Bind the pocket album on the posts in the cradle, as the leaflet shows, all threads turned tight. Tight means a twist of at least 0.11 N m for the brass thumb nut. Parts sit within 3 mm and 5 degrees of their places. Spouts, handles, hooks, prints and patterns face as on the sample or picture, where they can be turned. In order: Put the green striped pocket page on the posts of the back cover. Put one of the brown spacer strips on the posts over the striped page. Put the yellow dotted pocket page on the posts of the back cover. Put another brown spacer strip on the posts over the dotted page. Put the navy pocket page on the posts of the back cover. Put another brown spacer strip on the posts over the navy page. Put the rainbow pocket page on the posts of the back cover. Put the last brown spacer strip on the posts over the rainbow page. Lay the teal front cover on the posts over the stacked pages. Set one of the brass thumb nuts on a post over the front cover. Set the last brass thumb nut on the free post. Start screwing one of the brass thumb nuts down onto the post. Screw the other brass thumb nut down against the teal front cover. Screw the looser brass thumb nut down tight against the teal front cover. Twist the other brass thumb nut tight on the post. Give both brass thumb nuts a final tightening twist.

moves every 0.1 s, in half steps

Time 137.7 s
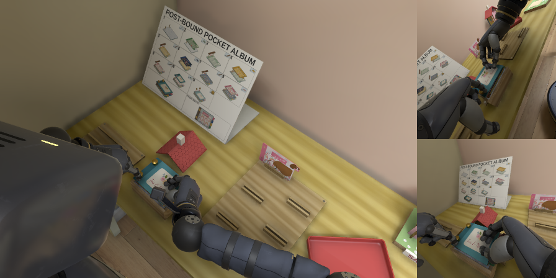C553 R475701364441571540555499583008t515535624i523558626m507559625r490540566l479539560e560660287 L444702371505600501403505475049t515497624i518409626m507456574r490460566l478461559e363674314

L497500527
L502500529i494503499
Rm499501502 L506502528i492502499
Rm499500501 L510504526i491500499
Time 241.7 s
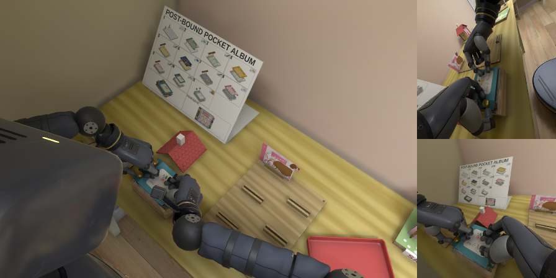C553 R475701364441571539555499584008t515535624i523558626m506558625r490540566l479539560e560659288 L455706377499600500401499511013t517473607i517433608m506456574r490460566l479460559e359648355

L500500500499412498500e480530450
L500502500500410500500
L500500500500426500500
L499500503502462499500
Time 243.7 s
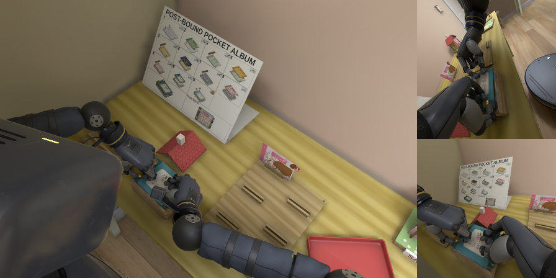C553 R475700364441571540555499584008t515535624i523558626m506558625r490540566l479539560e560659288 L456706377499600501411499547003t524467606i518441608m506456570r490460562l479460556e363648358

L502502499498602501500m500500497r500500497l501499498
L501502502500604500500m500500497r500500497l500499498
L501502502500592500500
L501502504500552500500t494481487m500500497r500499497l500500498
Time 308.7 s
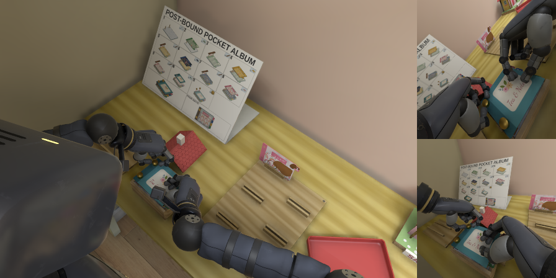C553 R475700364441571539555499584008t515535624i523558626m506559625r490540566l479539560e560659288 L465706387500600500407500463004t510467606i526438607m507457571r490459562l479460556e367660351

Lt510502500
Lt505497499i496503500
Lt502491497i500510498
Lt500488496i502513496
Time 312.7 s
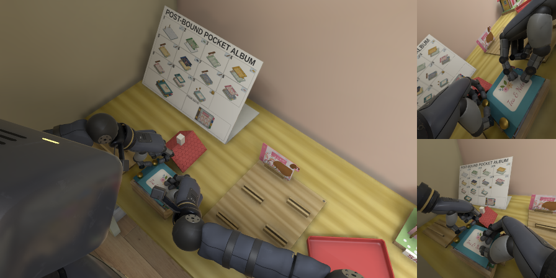C553 R475700364441571539555499584008t515535624i523558626m506558625r490540566l479539560e560659288 L465706387500600500407500463008t516469605i519435607m507457571r490459563l479460556e368660351

Lt502495499i500506499
Lt501490497i502511497
Lt500488496i502513496
Lt498489496
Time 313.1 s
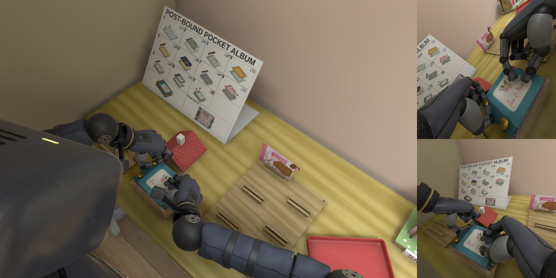C553 R475700364441571539555499584008t515535624i523558626m506558625r490540566l479539560e560659288 L465706387500600500407500463003t519467606i519439607m507457571r490459563l479460556e368660351

Li502511495
hold
Rm499503501
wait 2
Lt498489494
Li501512494
hold
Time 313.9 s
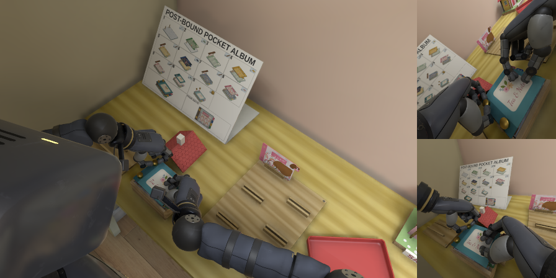C553 R475700364441571539555499584008t515535624i523558626m506559625r490540566l479539560e560659288 L465706387500600500407500463003t517466606i519439608m507457571r490459563l479460556e367660351

Rm500503502 Lt500501499i501499499
Lt500503499i502496499
hold
Lt501502500i500497500
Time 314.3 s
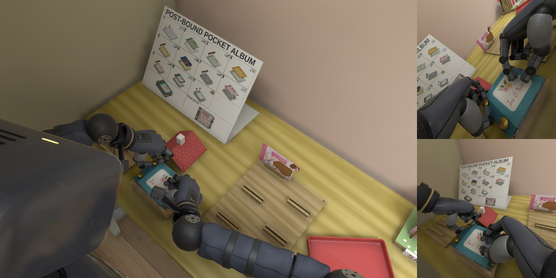C553 R475701364441571539555499584008t515535624i523558626m506559625r490540566l479539560e560659288 L465706387500600500407500463006t516468605i520436607m507457571r490459563l479460556e367660351

Lt502501500i498499500
Rm500503502 Lt503501500
Lt502500500
Lt501497500i500504500
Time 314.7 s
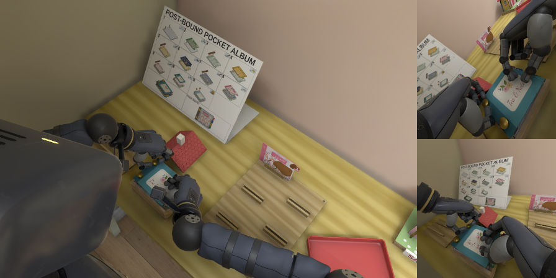C553 R475701364441571539555499584008t515535624i523558626m506558625r490540566l479539560e560659288 L465706387500600500407500463008t519469605i518435607m507457571r490459563l479460556e368660351

Lt500492498i501509498
Lt500488496i502513496
Lt498489496i502512496
hold
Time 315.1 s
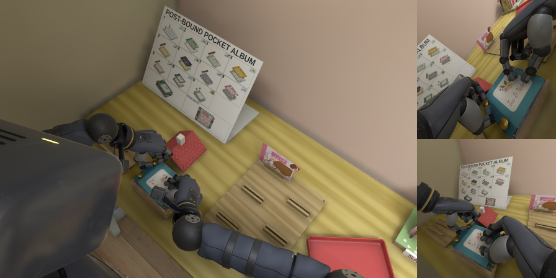C553 R475701364441571539555499584008t515535624i523558626m506559625r490540566l479539560e560659288 L465706387500600500407500463003t519467606i518439607m507457571r490459563l479460556e368660351

hold
Li502511494
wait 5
Lt501490495i502510495
Lt500495497i501505497
Lt500501499i500498499
Lt500503499i500496499
hold
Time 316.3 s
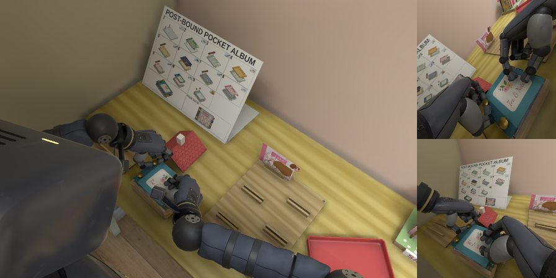C553 R475701364441571539555499584008t515535624i523558626m506559625r490540566l479539560e560659288 L465706387500600500407500463005t518467606i518438607m507457571r490459563l479460556e367660351

Rm500502501
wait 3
Lt500502501i500499501m500500502r500500502l500500502
Lt499502501i499499501m500500503l500501503
Rm500503502 Li499500501r500500502
L500502500500494500500r500500502
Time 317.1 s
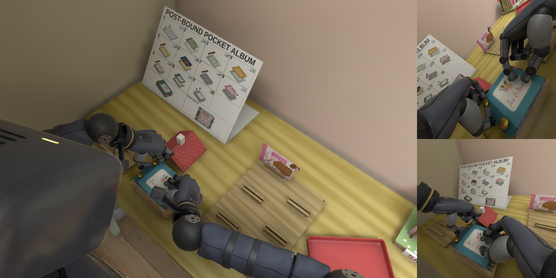C553 R475701364441571539555499584008t515535624i523558626m507558625r490540566l479539560e560659288 L465706387500600500407500463009t518471606i518435607m507457573r490459565l479461559e368660351

L503502501500488500500
L503506501
L501508502
Rm499502502 L498510501
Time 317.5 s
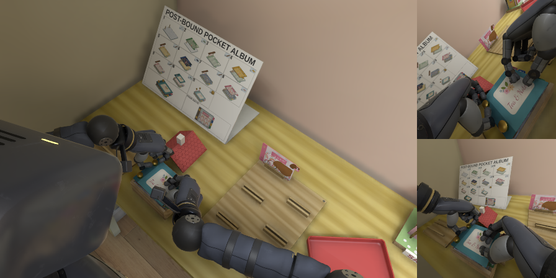C553 R475701364441571539555499584008t515535624i523558626m507559625r490540566l479539560e560659288 L465706387500600500409500458009t517471606i518436607m507457574r490459566l479461559e368661350

L498514501
hold
L498516501i499499502
hold
Li499498502
Lt500500502i499498503
hold
Rm500501501 L498518501t501497501i500501502
L498520501t500495500i500504501
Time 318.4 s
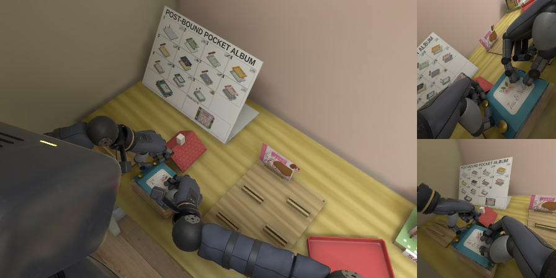C553 R475700364442571540555499584008t515535624i523558626m506559626r490540566l479539560e560659288 L465706387501600501409501458008t517470606i518437607m507457574r490459566l479461559e368661350

L498524501
Rm500501500 L497526499499500503500t500501501i500504501
L497528499i500504501
L497528499499504503500
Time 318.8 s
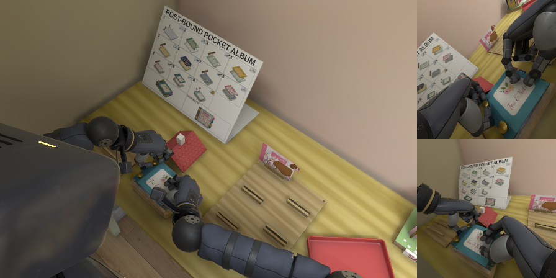C553 R475700364442571540555499583009t515535624i523558626m506559626r490540566l479539560e560659288 L465706387501600501409502458006t517470605i518439607m507457574r490459566l479461559e368661350

L496528499497508503500i500504501
L496528499497522503500
Rm499500501 L496526499499540504500i500503501
Rm499499500 L497526499499548503500t500497500i500501500
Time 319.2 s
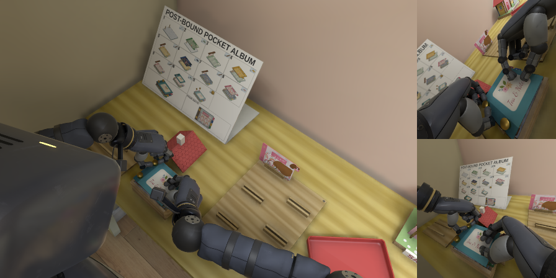C553 R475701364441571540555499584009t515535624i523558626m507560625r490540566l479539560e560659288 L466706387501600501404502473005t519470605i519442606m507457574r490459566l479461559e368659353

L496526499497552503500t500489496i502509496m500500498r500500497l500500498
L496526499499552503500t500481492i503515491m500500497
L498526501499552503500t500479490i504519489r500500497l501500497
L499526498499552503500m500500497r500500497l501499497
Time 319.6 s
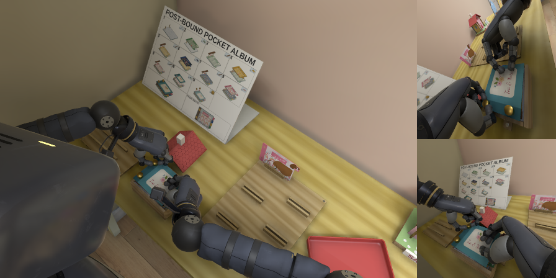C553 R475700364442571540555499583009t515535624i523558626m506559625r490540566l479539560e560659288 L465706387501600501400501509003t523468605i519441606m507457571r490459564l479461557e370655358

Rm500499501 L499526498499550503500m500500497r500500497
L499526498499532503500m500500497r500500497l500500498
Rm500499501 L499526496499514503500m500500497r500500497l500500498
Rm500499500 L497526497
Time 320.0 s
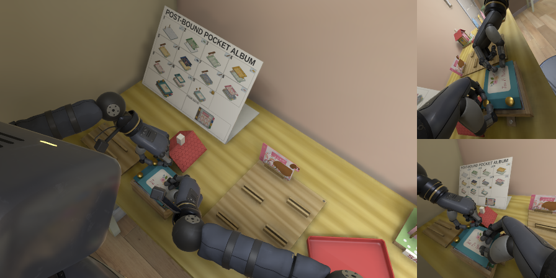C553 R475700364442571540555499583008t515535624i523558626m506558626r490540566l479539560e560659288 L466706387502600501405501531003t525467605i518441606m507457568r490460561l479460555e374655361

Lm500500497r500499497l500499498
hold
Lm500500497l500499498
Rm499499500 Lt498484492i503516491
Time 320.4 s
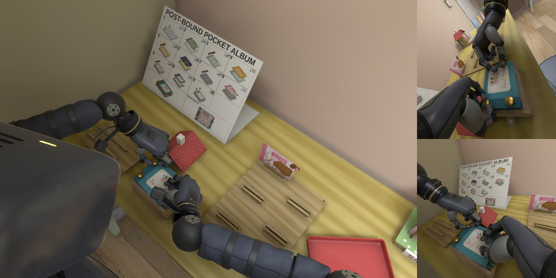C553 R475701364442571540555499583008t515535624i523558626m507558625r490540566l479539560e560659288 L466706387502600501405501532003t525467605i518441606m507457565r490459557l479459552e374655361

L497518497t498494497i501507497m500499500l501500500
L497510497t500501500i500499500m500500502r500500501l500501501
L499502496t500502500i499498500
L499496498499498503500t500504500i499497500l500500501
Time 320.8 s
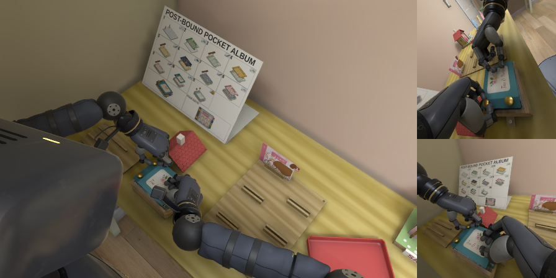C553 R475701364441571539555499584007t515535624i523558626m506557625r490540566l479539560e560659288 L466706387501600500405501532004t525468605i518440606m507456565r490459558l478460552e374655361

L498496501501466502500t500505501i499496500
Rm500501501 L498498501501428502500t497504501i499495501m500500503r500500502l500500502
L497500499500408500500t495502501m500500506l500500503e462514459
L499498498501408497500t494501501i499497501m500500506r500503504l500501503
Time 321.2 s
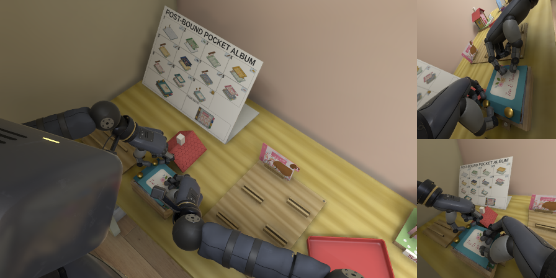C553 R475701364441571539555499584008t515535624i523558626m506557625r490540566l479539560e560659288 L465706387499600500400499498011t523473606i518436607m507457567r490459559l478460554e368655356

L500498500501440497500m499500505r500502504l500500503
Rm500501501 L501500502500476500500t497500500
Lm500500502l500500502
Rm499501501 Lt499500500r500499503l501501503
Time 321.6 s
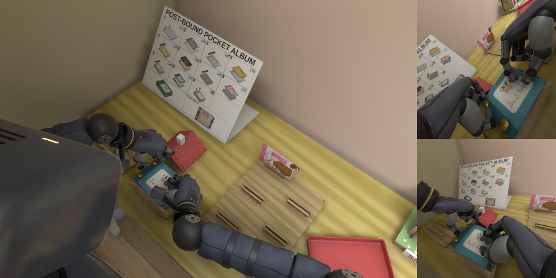C553 R475701364441571539555499583008t515535624i523558626m506558625r490540566l479539560e560659288 L465706387500600500407500462013t518473606i517433607m506457573r491461564l478460557e367658352

Lt500498500i500502500
Rm499502501 Lt500496499i500503499r500499501l501500501
L499502503t500498500i500502500r499499501
L499502504t500496500i501504500
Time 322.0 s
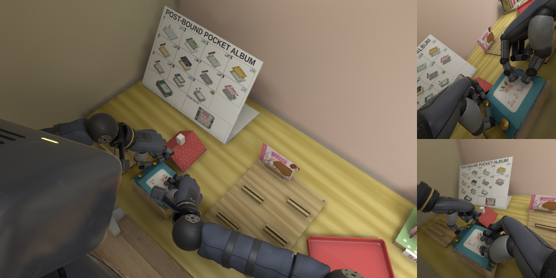C553 R475700364441571539555499584008t515535624i523558626m506558625r490540566l479539560e560659288 L465706387500600500407500462009t518470606i518435607m507457574r490460566l479461559e367658352

Li500504501
Li501504500
Rm500502502 L500502500t500502500i500505500
Lt500503500i500503500
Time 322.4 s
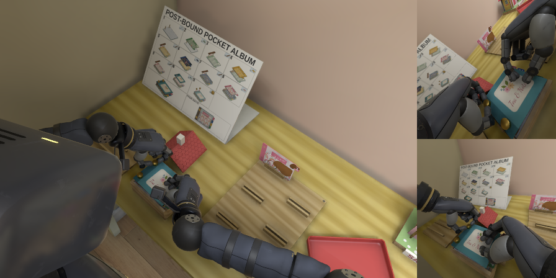C553 R475700364441571539555499584008t515535624i523558626m506558625r490540566l479539560e560659288 L465706387500600500407500462005t517469606i518439608m507457574r490459566l479460559e367658352

Lt501493497i501507497m500500499r500500499l500500499
Lt502485493i503513492m500500497r500500497l500500497
Lt502480490i504517488
Lt502481489i503518487m500500497r500500497
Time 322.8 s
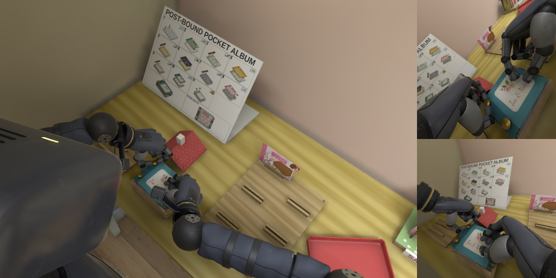C553 R475700364441571539555499584008t515535624i523558626m506558625r490540566l479539560e560659288 L465706388500600500407500462003t518467606i519441608m507457571r490460564l479460557e367658353

Rm500503502 L501502497500502500500t502480488i503519486m500500497r500500497l501499498
L502506499500514500500t502480488m500500497l501499498
L502510499500528500500m500500497r500500497l501499498
L502510499500534500500m500500497r500500497l500500498
